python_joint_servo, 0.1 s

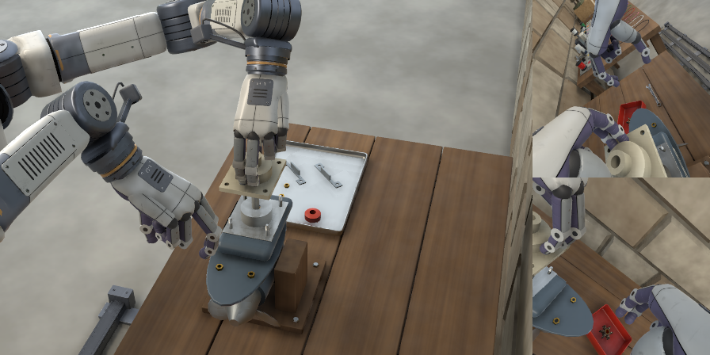R joints 125 33 -99 120 -97 85 -87, 475 -71 294, 0 1 -100, 100 -10 0, 64, tips 15 7 124, 24 87 125, 7 86 125, -10 40 66, -21 39 59. L joints 93 37 -67 87 112 -85 -33, 541 98 306, 0 0 -100, -4 100 0, 51, tips 15 -13 124, 24 -78 125, 6 -79 125, -10 -43 56, -22 -42 51. Torso joints 601. Base. Camera 767 -799 1012, -18 76 -62, 98 20 -3
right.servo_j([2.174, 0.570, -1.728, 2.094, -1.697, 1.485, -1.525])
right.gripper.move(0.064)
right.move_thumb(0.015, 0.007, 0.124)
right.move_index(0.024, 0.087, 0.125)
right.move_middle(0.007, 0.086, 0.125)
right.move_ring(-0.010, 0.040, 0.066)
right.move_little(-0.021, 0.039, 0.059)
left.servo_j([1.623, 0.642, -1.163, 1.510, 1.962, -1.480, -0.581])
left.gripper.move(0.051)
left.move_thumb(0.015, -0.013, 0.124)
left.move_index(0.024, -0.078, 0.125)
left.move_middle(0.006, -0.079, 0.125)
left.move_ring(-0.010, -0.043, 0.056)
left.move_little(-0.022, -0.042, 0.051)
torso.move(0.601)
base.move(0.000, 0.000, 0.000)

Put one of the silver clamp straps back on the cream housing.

right.servo_j([2.193, 0.659, -1.751, 2.169, -1.696, 1.476, -1.543])
right.move_thumb(0.015, 0.008, 0.124)
right.move_middle(0.006, 0.087, 0.125)
right.move_ring(-0.010, 0.040, 0.065)
left.servo_j([1.590, 0.658, -1.167, 1.535, 1.947, -1.454, -0.590])
left.gripper.move(0.035)
left.move_thumb(0.016, -0.025, 0.123)
left.move_index(0.024, -0.073, 0.125)
left.move_middle(0.006, -0.072, 0.124)
left.move_ring(-0.010, -0.042, 0.056)
left.move_little(-0.021, -0.042, 0.051)
torso.move(0.602)
